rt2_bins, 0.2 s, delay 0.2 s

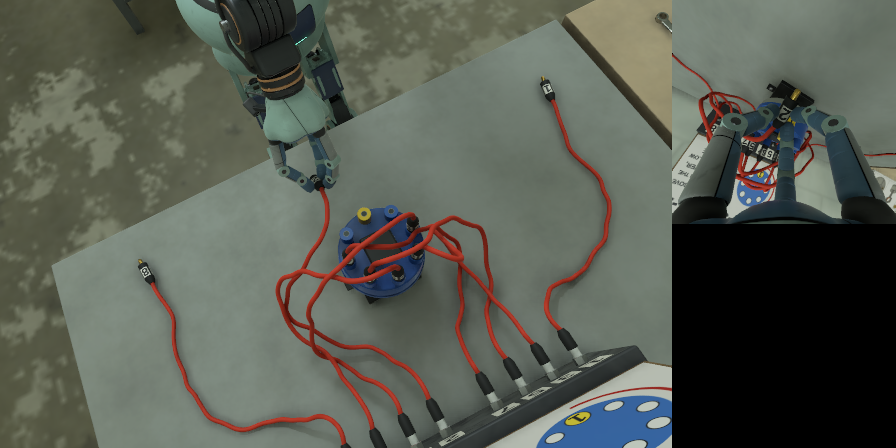R 446 -84 140, 52 -6 -85, 0 100 -7, 15, tips 0 -15 149, 10 11 147, -12 11 149. Base. Camera 762 -129 784, -34 5 -94, 44 89 -11

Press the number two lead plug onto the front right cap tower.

0 141 127 143 133 92 142 254 128 133 124 126 127 127 133 123 124 128 128 128
